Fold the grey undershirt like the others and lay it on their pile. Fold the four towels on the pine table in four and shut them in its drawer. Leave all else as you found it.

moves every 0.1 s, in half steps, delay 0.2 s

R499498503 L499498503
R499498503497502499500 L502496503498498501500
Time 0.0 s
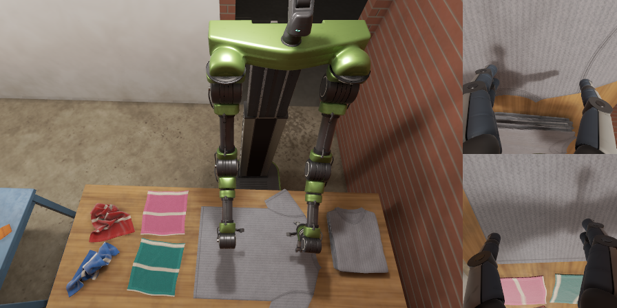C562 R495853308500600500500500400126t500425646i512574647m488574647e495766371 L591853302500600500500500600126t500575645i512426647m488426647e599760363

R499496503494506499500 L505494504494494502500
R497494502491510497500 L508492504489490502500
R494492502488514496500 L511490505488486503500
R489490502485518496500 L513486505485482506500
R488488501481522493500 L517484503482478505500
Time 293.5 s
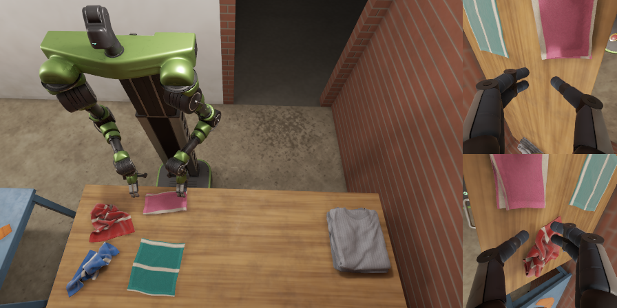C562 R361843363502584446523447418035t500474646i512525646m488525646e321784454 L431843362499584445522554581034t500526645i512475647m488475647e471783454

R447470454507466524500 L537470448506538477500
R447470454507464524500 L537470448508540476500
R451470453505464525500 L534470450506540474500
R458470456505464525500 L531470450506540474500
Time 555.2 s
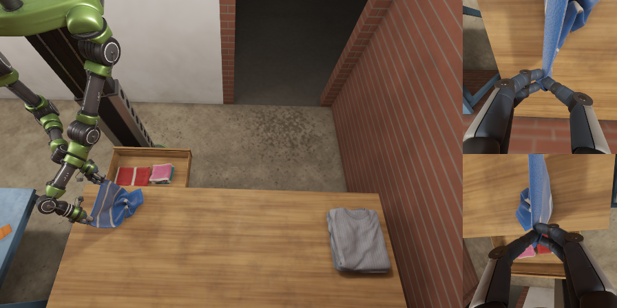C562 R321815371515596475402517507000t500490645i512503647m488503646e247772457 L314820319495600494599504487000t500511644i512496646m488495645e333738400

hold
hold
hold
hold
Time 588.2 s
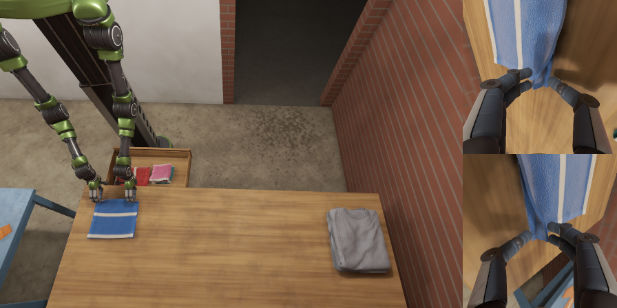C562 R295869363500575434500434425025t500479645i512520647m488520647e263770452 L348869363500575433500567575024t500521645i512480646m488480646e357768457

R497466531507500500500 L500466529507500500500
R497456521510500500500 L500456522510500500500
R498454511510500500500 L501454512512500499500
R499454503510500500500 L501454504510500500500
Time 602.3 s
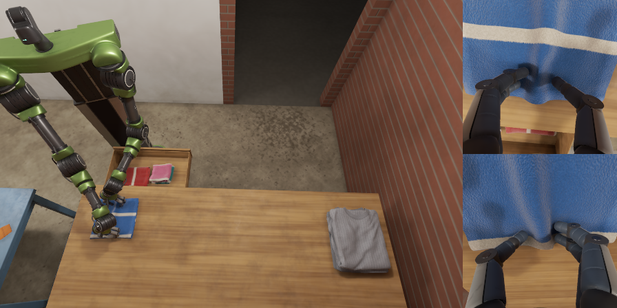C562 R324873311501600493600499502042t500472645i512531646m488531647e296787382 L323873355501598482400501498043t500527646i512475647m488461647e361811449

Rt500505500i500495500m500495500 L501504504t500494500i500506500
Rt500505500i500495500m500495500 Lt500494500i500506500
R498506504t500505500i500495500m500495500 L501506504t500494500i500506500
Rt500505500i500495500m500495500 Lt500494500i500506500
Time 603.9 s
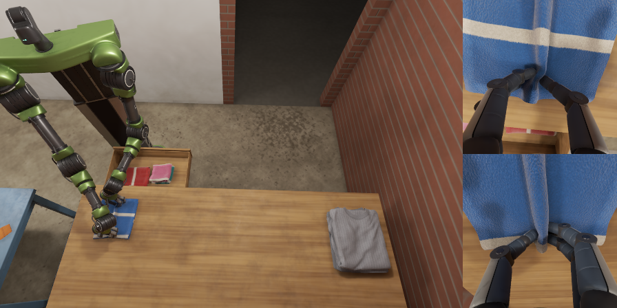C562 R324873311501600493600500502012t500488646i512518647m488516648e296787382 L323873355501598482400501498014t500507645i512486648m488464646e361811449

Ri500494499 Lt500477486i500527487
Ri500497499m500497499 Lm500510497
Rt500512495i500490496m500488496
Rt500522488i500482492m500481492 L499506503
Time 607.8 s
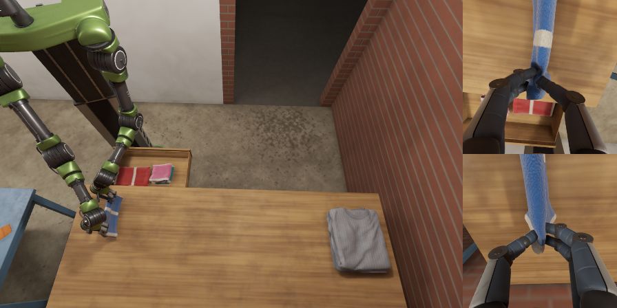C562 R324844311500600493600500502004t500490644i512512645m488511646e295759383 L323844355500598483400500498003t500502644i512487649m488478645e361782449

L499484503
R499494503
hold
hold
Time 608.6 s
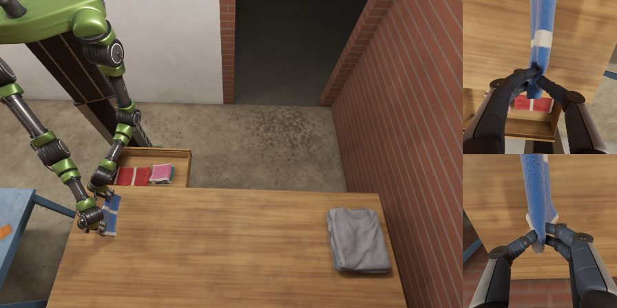C562 R324838311500600493600500502004t500490644i512512645m488511646e296750382 L323838355500598483400500498003t500503644i512487649m488478645e361774449

hold
hold
hold
hold
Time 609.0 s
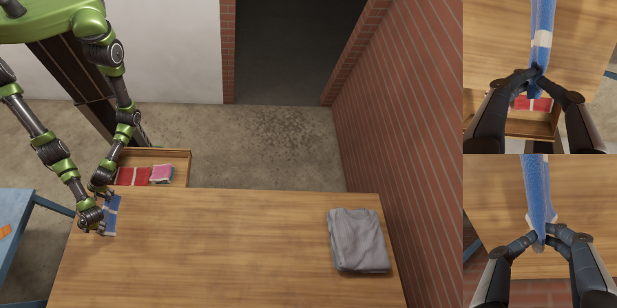C562 R324838311500600493600500502004t500490644i512512645m488511646e296750382 L323838355500598483400500498003t500503644i512487649m488478645e361774449

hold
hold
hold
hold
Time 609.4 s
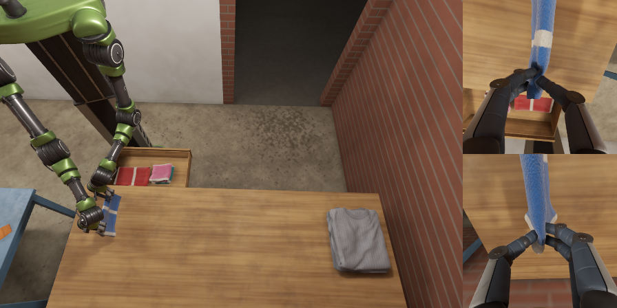C562 R324838311500600493600500502004t500490644i512512645m488511646e296750382 L323838355500598483400500498003t500503644i512487649m488478645e361774449

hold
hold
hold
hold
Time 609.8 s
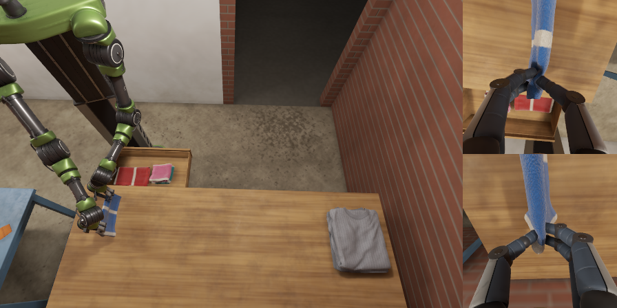C562 R324838311500600493600500502004t500490644i512512645m488511646e296750382 L323838355500598483400500498003t500503645i512487649m488478645e361774449

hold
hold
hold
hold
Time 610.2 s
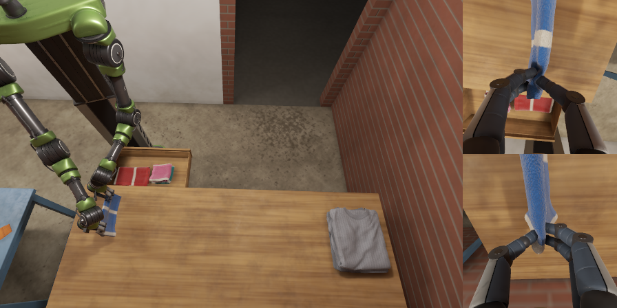C562 R324838311500600493600500502004t500490644i512512645m488511646e296750382 L323838355500598483400500498003t500503645i512487649m488478645e361774449

R496498508499504498500 L503500508501504497500
R495498513499508496500 L505500514499506496500
R490500521500510493500 L507500522500510493500
R491500526500512490500 L510500525499512491500i500531485
R487500531499514488500 L512502528499516488500
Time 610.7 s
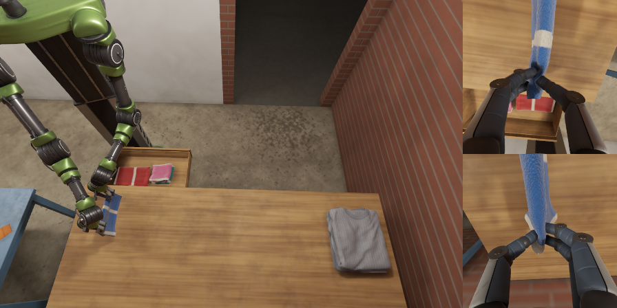C562 R323838312502600493600498500004t500490644i512512645m488511646e295752383 L323838356501598482400502500003t500503644i512487649m488478645e361774449

R485500535498518487500 L512502533498518487500
R484502540497520485500 L515502536497520485500
R483504546499524484500 L517504539496522483500
R480504550498526482500 L518502541496526483500t500475484
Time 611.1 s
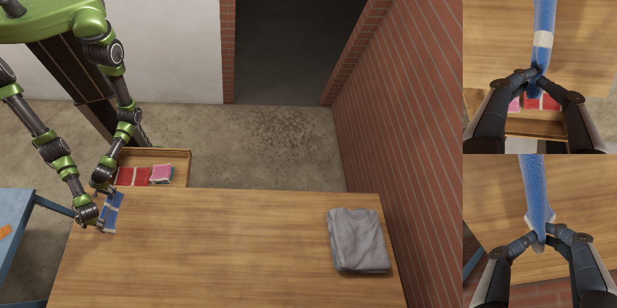C562 R321838317508599492599491491004t500490644i512512645m488511646e290758389 L325838361507598481401508509003t500502644i512487649m488479645e361775452

R478502553498528482500 L519504545496528483500
R475502556496528483500 L519502545496528483500m500510496
R476502557496528483500 L520502544495528482500
R474502558494530485500 L519502543493530483500
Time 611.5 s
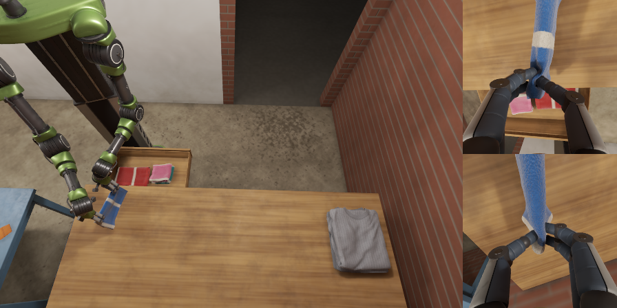C562 R318839325516598488595481477004t500491644i512512645m488512646e282765399 L329839367513597477405518524002t500502644i512486649m488479645e363776458

R477502559494530485500 L519502543494530485500
R477502559494532485500 L520502540493532486500
R478502561495532486500 L520502540494532487500m500510497
R477502562494532487500 L519502538494532487500
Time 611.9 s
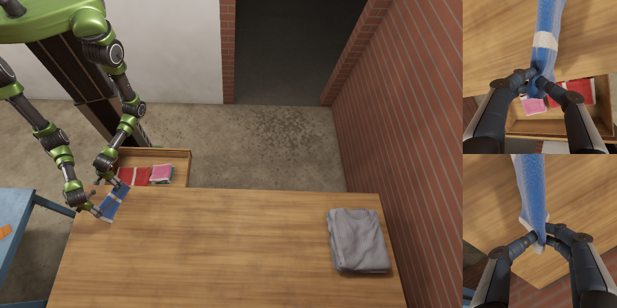C562 R314839334523596482588472462004t500491644i512512645m488512646e275771411 L332839374517594471412528539001t500501644i512486649m488479644e365776465

R478500563493532490500 L519502538493532490500
R479500565493532490500 L519500538493532490500
R481500568494532492500 L519500538493532490500
R481502571494532492500 L519500538493532490500
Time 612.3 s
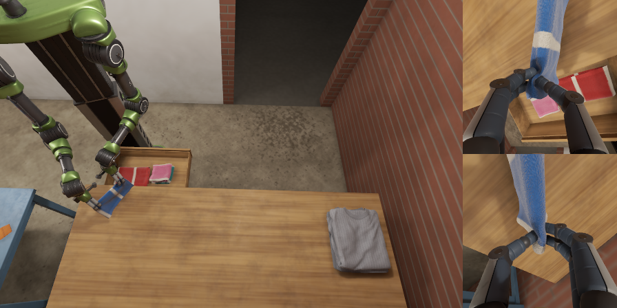C562 R311839344525593473577464447004t500491644i512512645m488512646e267775423 L335840380517591463423536553001t500501644i512486649m488479645e367776472

R481502571493532493500 L519502538494532492500
R483502572493532493500 L517502536494532494500
R484500573494532494500 L517500536494532494500
R484500573497532495500 L517500536495532496500
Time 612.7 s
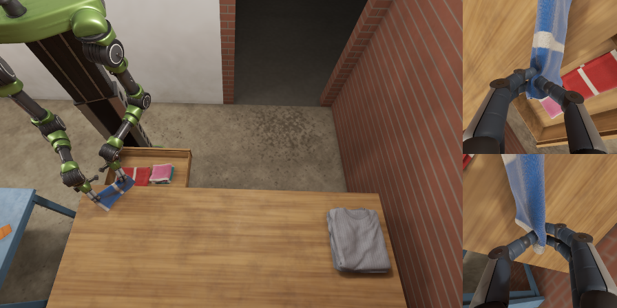C562 R308840356524591465564458435004t500491644i512511645m488512646e260776435 L339840386514589457436542565001t500500644i512486649m488479645e370775479

R486502575498532497500 L516500535497532495500
R487502574498534497500 L515502533499532498500
R488502576499534498500 L514502534499532498500
R489502577499532498500 L512502533500532500500
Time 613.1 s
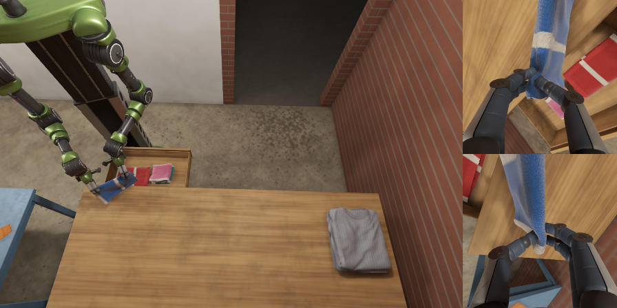C562 R305840368518589459550455426004t500491644i512511645m488512646e252775445 L341840392508588452451545575001t500500644i512486649m488479645e372774486

R489502577500532500500 L512502535500534500500
R492502578500532500500i500482492 L511502534500532500500
R491504576500532500500 L510502532500532500500
R494504577502532499500 L509504530499530498500
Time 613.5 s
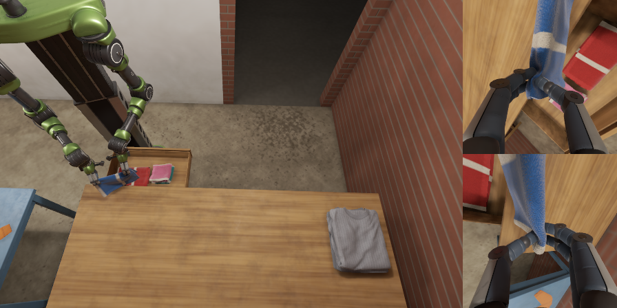C562 R303840381510589455534454418003t500491644i512511645m488512646e244773452 L343841397498587451466545583001t500500644i512486649m488479644e372773492

R494506574502530499500 L507506529500530500500i500532484
R496510568502528499500 L505510525499528498500
R495516564500526500500 L503512522500526500500
R497522555499524498500 L502520521499524498500
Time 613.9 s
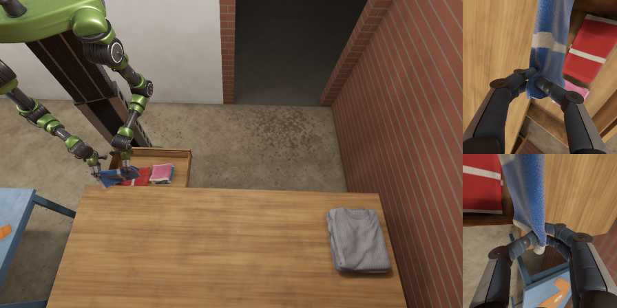C562 R302841394502589454518454413003t500491644i512511645m488512646e236771453 L344842403489587452481545587001t500500644i512486649m488479644e372771496

R496526548499520498500 L501524519499522498500
R496526541499518498500 L501526516499518498500
R497526536500514500500 L501524512499516498500
R499524530500512500500 L500522510499512498500
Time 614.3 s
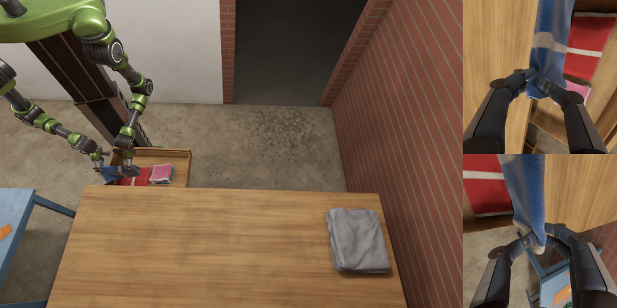C562 R301845403496588453506453412003t500491644i512511645m488512646e230770451 L344845406483587454494546589001t500500644i512486649m488479644e372770499

R500520524500510500500 L500518507498510501500
R498512516
L501504504
hold
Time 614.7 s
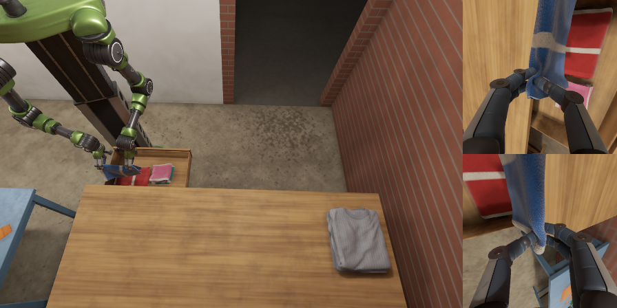C562 R301848408492588453500453412003t500491644i512511645m488512646e228770448 L344849407480587454500547588000t500500644i512486649m488479644e372770499

hold
hold
hold
hold
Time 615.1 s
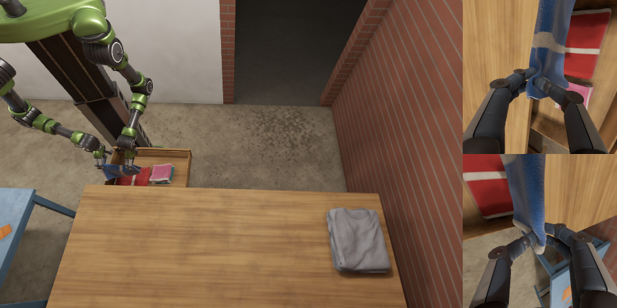C562 R301849408492588453499453412003t500491644i512511645m488512646e227770448 L344849408479586454500547588000t500500643i512486649m488479644e372770499

hold
hold
hold
hold
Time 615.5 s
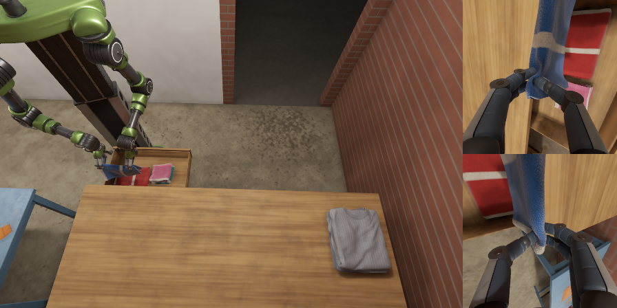C562 R301849408492588453499453412003t500491644i512511645m488512646e227770448 L344849408479586454500547588000t500500643i512486649m488479644e372770499

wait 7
R500506500 L500506500499500498500
R500512500497502499500 L500512500
R498518501 L500520500
R498522501494500499500 L500524500497502499500
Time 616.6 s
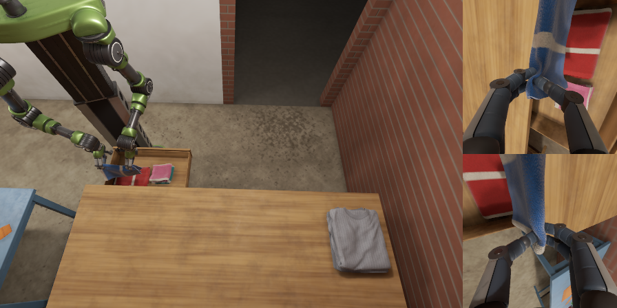C562 R301849408492588453500453412003t500491644i512511645m488512646e227770448 L344849408479586454500547588000t500500643i512486649m488479644e372770499

R497530499 L499528498494502499500
R497534499494500499500 L499534498494500499500
R496538498494500499500 L498536497493500500500
R498540497493500500500 L499540498493500500500
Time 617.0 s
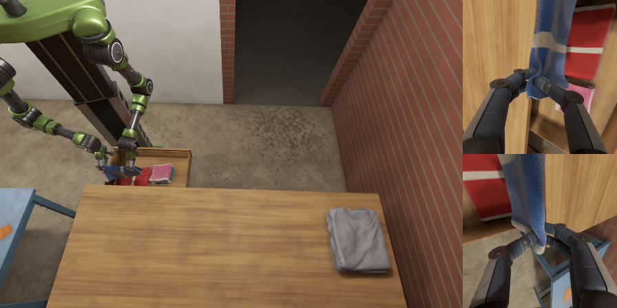C562 R301854408492587451499451413003t500491644i512511645m488512646e228770447 L344854407479586453501549587000t500500643i512486649m488479644e372770499

R497542495493500500500 L498542497492500498500
R498542494493500500500 L499542496492500498500
R497540492492500498500 L499540491492500498500
R498540489492500498500 L500540490493500500500
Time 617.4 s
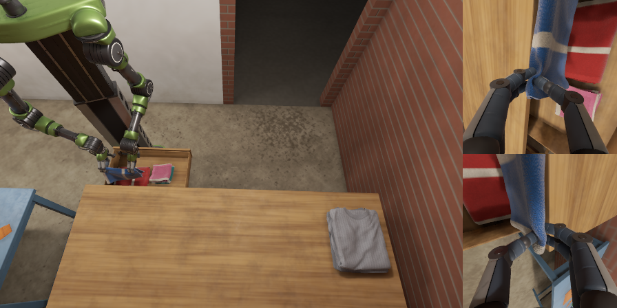C562 R300860407492585448500447415003t500491643i512511645m488512646e229770446 L344861407480584449501552585000t500500643i512486649m488479645e372771498

R497540485492500498500 L500538486491500501500
R498540482492502498500 L499538484490500500500
R499538481490502500500 L499538481490500500500
R499538481491500501500 L500540483492502498500
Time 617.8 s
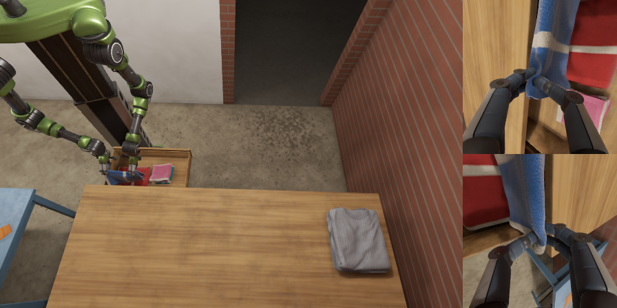C562 R300867405493582443499443418003t500491643i512511645m488512646e231771445 L343867404480581445500556583000t500500643i512486649m488479645e372772495

R499540481493500500500 L502540482493502500500
R499542481493500500500 L500542483493500500500
R498540487 L500540486493500500500
R500538493494500499500 L502536492494500499500
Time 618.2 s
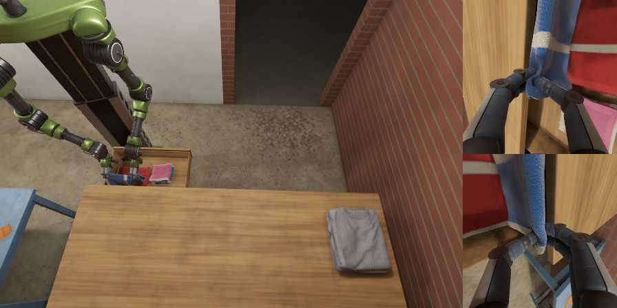C562 R300874401492579439499439421003t500491643i512511645m488512646e235772444 L343874401479578441501560580000t500500643i512486649m488479645e371773491

R500532507494500499500 L503532508494500499500
R499528523494500499500 L500528522
R497524536 L500524536497500499500m500511496
R499522542 L499520542
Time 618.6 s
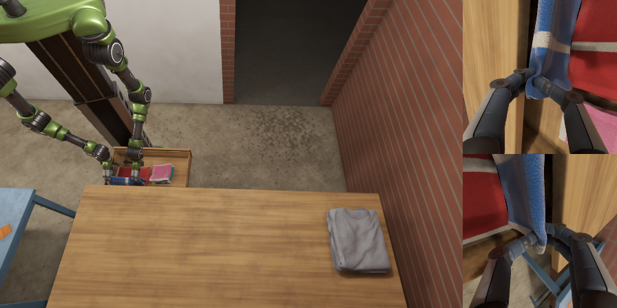C562 R300880401492577437499437423003t500492643i512511646m488512646e239774442 L344880400480576438501563577000t500500643i512486649m488479645e370774487

R499518542 L502518542
R500516539 L501516540
R498512533 L502514535
R497512528503502501500 L500510529502500499500
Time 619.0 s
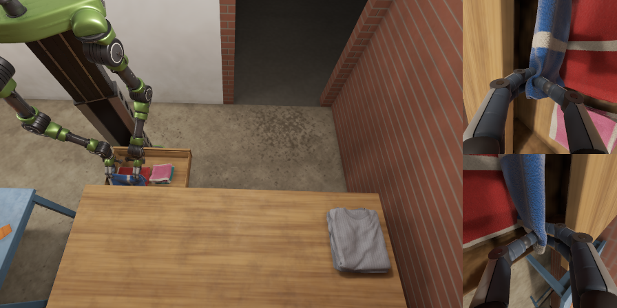C562 R300884407493576436499435424003t500492643i512511646m488512646e240774439 L344884406480575437501564577000t500499643i512486649m488479645e371773489

R498508526 L500506524
R497506521 L499504520
R497504514503500501500 L500502514
hold
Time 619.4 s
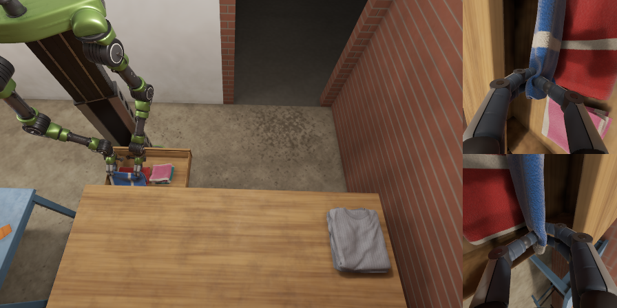C562 R300886412492577436499436423003t500492643i512511646m488512646e241774437 L344886411480576438501564577000t500499643i512486649m488479645e373773491

R499500503
hold
hold
R497500507 L500502507503500501500
R497504514502500499500 L499504513
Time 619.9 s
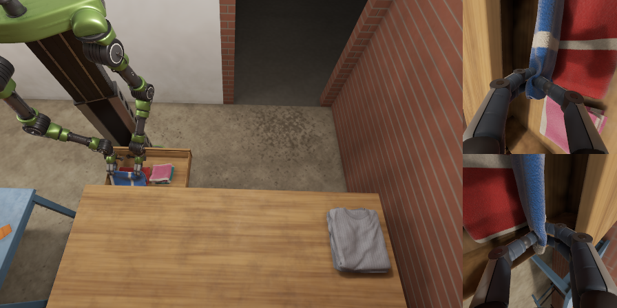C562 R300886413492577437499437422003t500492643i512511646m488512646e241774436 L343886412480576438501563577000t500499643i512486649m488479645e374772492

R497506521 L499508523504502499500
R496510527504500499500 L499510527504502499500
R497512531504500499500 L499512530506502501500
R497516531506500498500 L499516530506500501500
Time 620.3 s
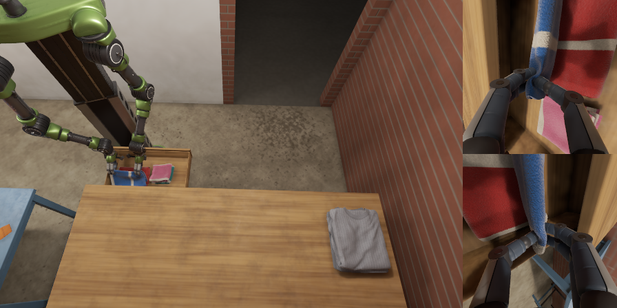C562 R300887415492578438499437422003t500492643i512511646m488512646e241774436 L343887415480577439501562578000t500500643i512486649m488479645e374772492

R499518530506500498500 L499518530506500501500
R497520528507502500500 L500520529507500500500
R499522527507502500500 L500520529507500500500
R499524527507500500500 L501522526507500500500
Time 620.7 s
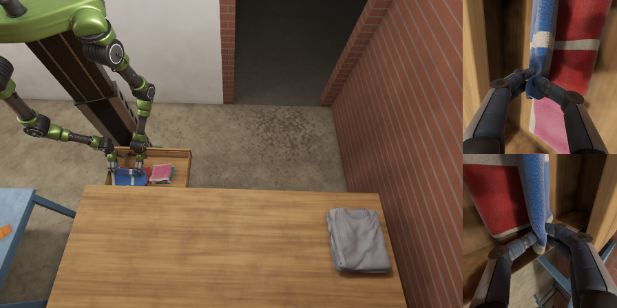C562 R300890420493580440499440420003t500491643i512511646m488512646e242774434 L343890420479579442501560580000t500500643i512486649m488479645e375772492

R501524526509500499500 L500524524507500500500
R501524523510500500500 L501526523509500499500
R500526522510500500500 L500526522509500499500
R501526519510500500500 L502526521509500499500
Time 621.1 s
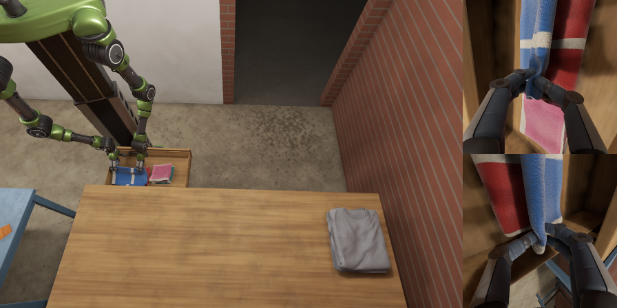C562 R300894425493582443499443418003t500491643i512511645m488512646e245775434 L343894424479581445501556583000t500500643i512486649m488479645e375772491

R500524517 L501524516507500500500
R501518512507500500500 L501518512507500500500
R500512507 L499512506
R499504503
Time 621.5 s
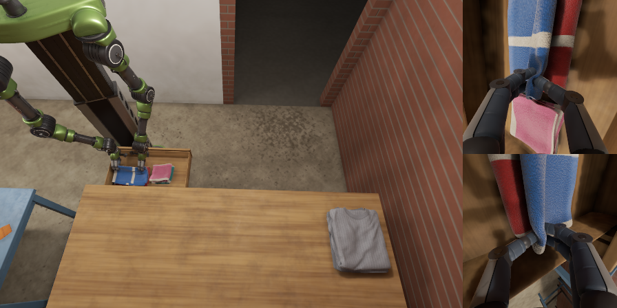C562 R300898428493585447499447415003t500491643i512511645m488512646e249775434 L343898427480583449501552585000t500500643i512486649m488479644e374773488

hold
hold
hold
hold
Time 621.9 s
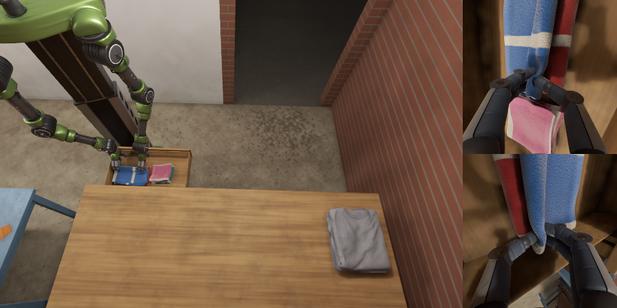C562 R300899428493586449499449414003t500491643i512511645m488512646e250776435 L343900428480584450501551586000t500500643i512486649m488479644e374774487

hold
L500500500
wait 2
Rt500519490i500485493m500482492 L500500500t500481488i500529486m500509497
Rt500505497i500496498m500495497 Lt500499497i500513493m500504500
Rt500488501i500510501m500509500 Lt500519502i500495497m500498502
Rt500482502i500514501m500514500 Lt500524502i500488497m500496502
Rt500481502i500515501m500515501 Lt500527502i500486498m500495502
Rt500488501i500509500m500510500 Li500488499
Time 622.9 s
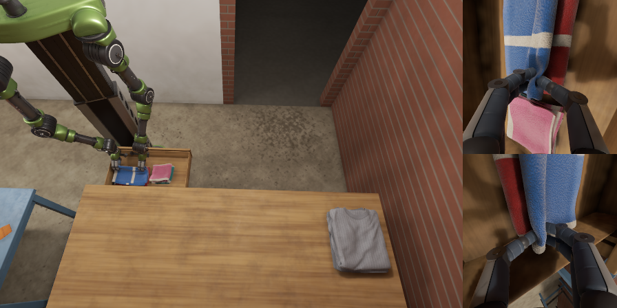C562 R300899428493586449499449414013t500486644i512515646m488515646e250776435 L343900428480584450501551586010t500509644i512486647m488478646e373774487

Rt500496500i500503500m500503500 Lt500507500i500495500m500499500
Rt500501500 Lt500499500i500499500
Li500501500
Li500501500
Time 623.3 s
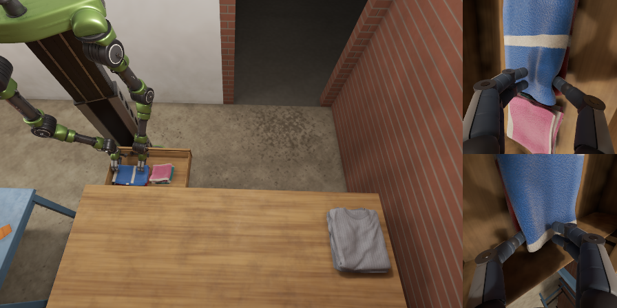C562 R300899428493586449499449414038t500471645i512526646m488527646e250776435 L343900428480584450501551586039t500530645i512473646m488474647e373774487

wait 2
R501498504 L501496504
R500492510 L501492509
R500484517502500499500 L501484516
R499476523 L501476523502500499500
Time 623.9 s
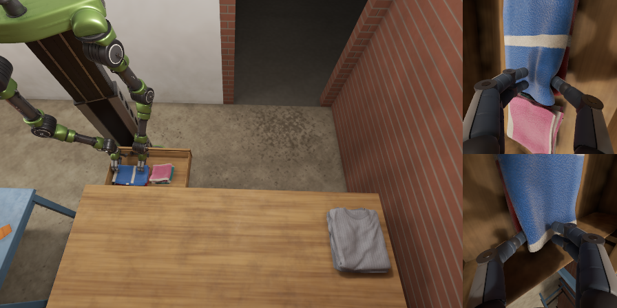C562 R300899429493586449499449414036t500473645i512526646m488526646e250776435 L343899428480584450501551586036t500527645i512474646m488475647e374774487

R500466524504502499500 L502466528503500498500
R498458526504500499500 L501458526506500498500
R499450523507500500500 L501450523507500500500
R499446520510500500500 L503446519509498499500
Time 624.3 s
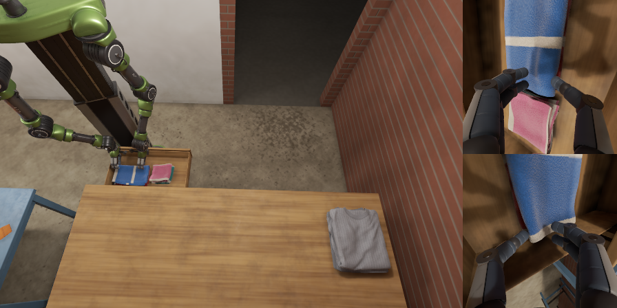C562 R300895432493586450499450413036t500473645i512526646m488526646e247775433 L344895432480585452501550587036t500527645i512474646m488475647e377772492

R500442514510500500500 L505442514509498499500
R500442507510500500500 L504442507509500499500
R500442500510500500500 L506442501510500500500
R501444494510500500500 L506442494510500500500
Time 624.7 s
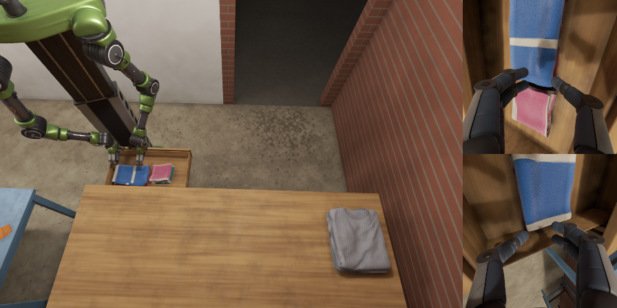C562 R300886436493589455499455411036t500473645i512526646m488526646e239774432 L344886435481588456501545589036t500527645i512474646m488475647e380769499

R499444488510500500500 L507442488509500499500
R498444482509500499500 L508442483509500499500
R500444478509500499500 L508444480509500499500
R499444477507500500500 L507444478511500498500
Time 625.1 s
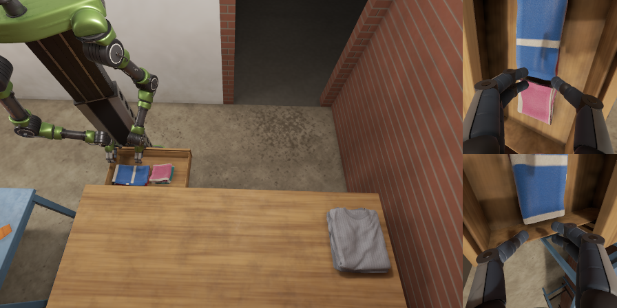C562 R300876435493592461499460408036t500473645i512526646m488526646e232772432 L345876434481590461501540592036t500527645i512474646m488475647e379767504

R500444478507500500500 L508446476509498496500
R499446477507500500500 L508446476508498497500
R498448475509500499500 L508448473508498497500
R497448471508500497500 L510448472508500497500
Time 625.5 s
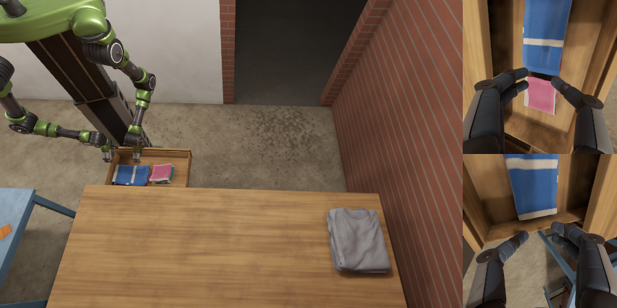C562 R300866431493594465499465406036t500473645i512526646m488526646e227770437 L347866430482592466501535594036t500527645i512474646m488475647e376767506

R494452470508500497500 L509452470508500497500
R497456471505500497500 L508458473508500497500
R496466476505498497500 L506464474505498497500
R498472479503498498500 L505472479505498497500
